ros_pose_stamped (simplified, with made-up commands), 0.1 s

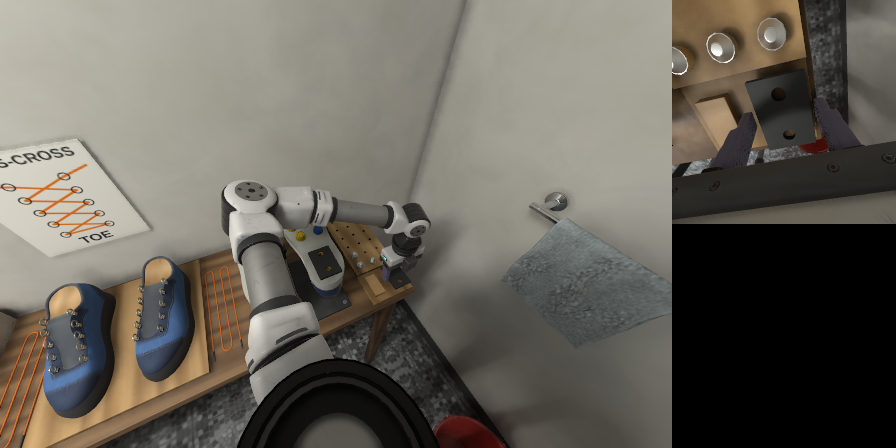R 654 -170 17, 0 0 -100, 45 -90 0, 64. Base. Camera 251 2 641, 70 1 -72, 2 -100 0
pose: {position: {x: 0.6544, y: -0.1698, z: 0.0167}, orientation: {x: -0.973, y: -0.229, z: 0.001, w: 0.002}}
gripper: {position: 0.0637}
base: {forward: 0.0000, left: 0.0000, turn_left: 0.000}

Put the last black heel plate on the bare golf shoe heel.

pose: {position: {x: 0.6545, y: -0.1697, z: 0.0168}, orientation: {x: -0.973, y: -0.229, z: 0.001, w: 0.002}}
gripper: {position: 0.0417}
base: {forward: -0.0002, left: 0.0000, turn_left: 0.000}
